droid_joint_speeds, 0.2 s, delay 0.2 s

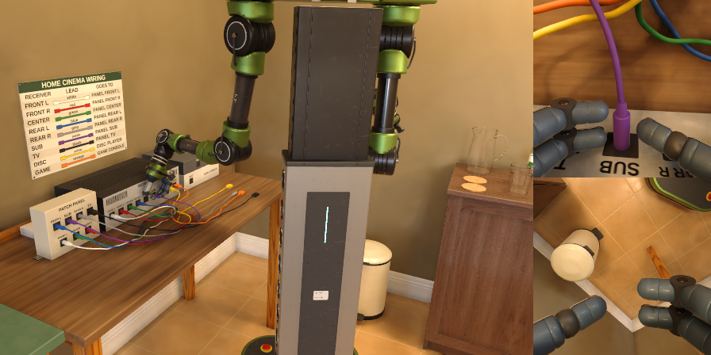R joints 16 -14 138 -22 -90 -137, 384 -331 241, 12 9 -99, -46 89 2, 23, tips 0 -20 129, 12 20 131, -12 19 130. L joints 46 5 85 -36 -90 -79, 338 572 46, 13 5 -99, -81 58 -8, 21, tips 0 19 129, 12 -18 130, -12 -19 131. Torso joints 737. Base. Camera -1344 263 726, 94 -7 -33, -6 -100 3

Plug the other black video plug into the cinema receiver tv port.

[0.00, 0.00, 0.00, 0.00, 0.00, 0.00, 0.82, 0.000, 0.000, 0.000, 0.000, 0.000, 0.000, 0.000, 0.000, 0.000, -0.20, -0.28, 0.56, -0.01, -0.19, -0.22, 0.83, 0.000, 0.000, 0.000, 0.000, 0.000, 0.000, 0.000, 0.000, 0.000, 0.000, 0.000, 0.000, 0.00]
